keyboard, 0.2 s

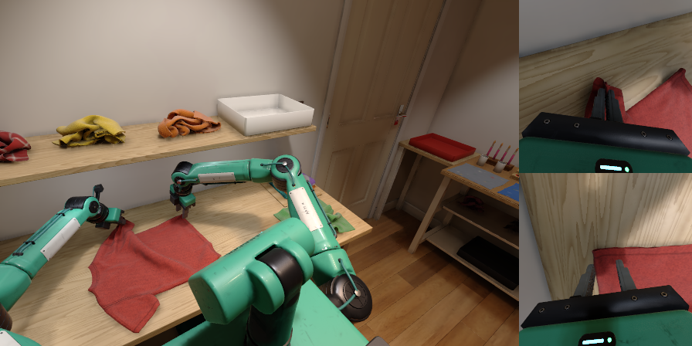R -275 698 841, -16 97 16, 71 22 -67, 37. L -497 715 781, 16 79 59, 99 -15 -7, 4. Base. Camera 757, 3 51 86, 100 -7 0

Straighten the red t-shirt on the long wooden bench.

R> f1 w9 e1 L> z2
